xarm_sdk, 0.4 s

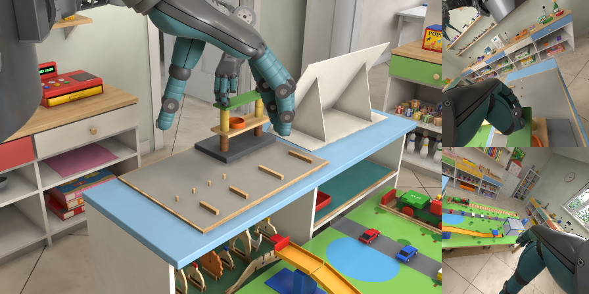R 388 -361 484, 0 0 -100, 100 0 0, 96, tips 15 -12 123, 21 106 124, 4 106 125, -13 107 122. L 461 470 190, 0 0 -100, 37 93 0, 20, tips 18 -29 124, 23 -64 125, 6 -64 125, -10 -44 56. Base. Camera 351 -829 682, 7 89 -44, 100 -7 1
right.set_servo_cartesian([387.7, -360.8, 483.8, -179.9, 0.0, 90.1])
right.set_gripper_position(850)
right.move_thumb(14.9, -12.0, 123.1)
right.move_index(21.1, 105.6, 124.2)
right.move_middle(4.0, 106.3, 125.3)
right.move_ring(-12.5, 106.7, 121.6)
left.set_servo_cartesian([460.9, 469.6, 190.0, 180.0, 0.0, 158.3])
left.set_gripper_position(181)
left.move_thumb(18.3, -28.5, 124.0)
left.move_index(23.3, -64.0, 125.1)
left.move_middle(6.1, -63.9, 124.6)
left.move_ring(-10.0, -43.5, 55.9)
base.move(0.0, 0.0, 0.0)

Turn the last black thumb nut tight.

right.set_servo_cartesian([387.6, -361.2, 485.0, -180.0, 0.0, 90.1])
left.set_servo_cartesian([460.9, 469.1, 190.5, 179.9, -0.4, 152.9])
left.set_gripper_position(48)
left.move_thumb(14.3, -52.5, 115.0)
left.move_index(22.3, -50.0, 121.1)
left.move_middle(5.9, -53.5, 120.1)
left.move_ring(-10.0, -43.6, 55.9)
